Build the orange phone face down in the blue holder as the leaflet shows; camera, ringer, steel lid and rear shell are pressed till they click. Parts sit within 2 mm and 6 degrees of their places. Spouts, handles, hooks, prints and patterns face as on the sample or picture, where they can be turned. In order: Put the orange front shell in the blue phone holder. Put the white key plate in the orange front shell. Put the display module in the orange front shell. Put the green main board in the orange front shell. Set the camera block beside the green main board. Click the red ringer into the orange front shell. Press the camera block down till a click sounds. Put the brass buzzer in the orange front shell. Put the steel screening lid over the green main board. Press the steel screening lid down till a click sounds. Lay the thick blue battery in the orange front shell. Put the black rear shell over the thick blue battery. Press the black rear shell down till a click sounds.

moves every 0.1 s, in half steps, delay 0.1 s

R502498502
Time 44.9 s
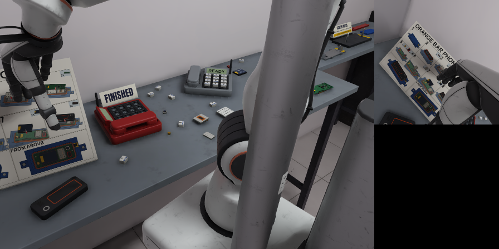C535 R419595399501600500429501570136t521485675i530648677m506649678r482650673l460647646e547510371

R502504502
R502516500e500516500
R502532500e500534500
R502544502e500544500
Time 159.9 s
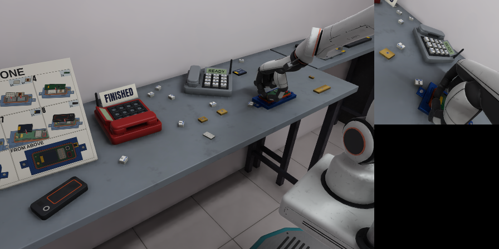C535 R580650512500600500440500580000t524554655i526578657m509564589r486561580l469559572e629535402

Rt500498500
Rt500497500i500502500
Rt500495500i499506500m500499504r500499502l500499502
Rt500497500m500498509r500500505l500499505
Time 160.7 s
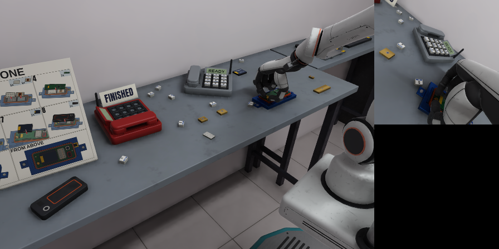C535 R580650512500600500440500580003t524549655i525585657m509561601r486557587l469556580e629535402

R500492500m500501502r500500503l501500502
R502486500l501500501
R509476505m499500502r500501502l501500501
R516470511m499500502r500500502l500500502
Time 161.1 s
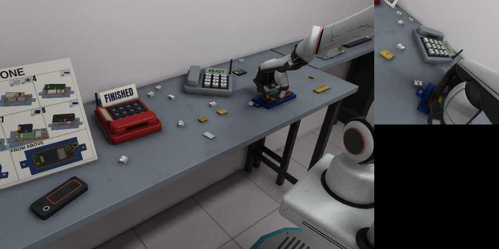C535 R580647512500600500440500580003t524549655i525585657m509562603r486557591l470556583e629535400

R512480510m500500502r500500502
R505494503r500500502
hold
hold
R500488500m500500501
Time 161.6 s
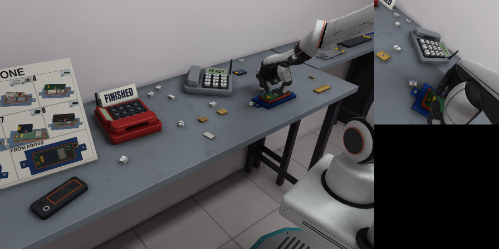C535 R582644514500600500440500580003t524549655i525585657m509561604r486557594l469556585e629535400

R493476497t501497500i500502500
R472476491500498500500t500492499i499508499
R448486482498496500500t500488499i499511499
R429500474498494500500t499491501
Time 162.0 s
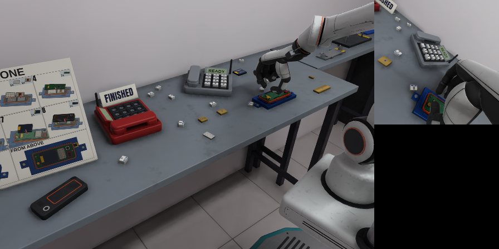C535 R578641512500600500440500580011t524543654i525590656m509561605r486557594l469556585e630536398

R413510468500494500500t500495500
R410514463500494502500t500499500
R409514457500494502500
R414514450500494502500
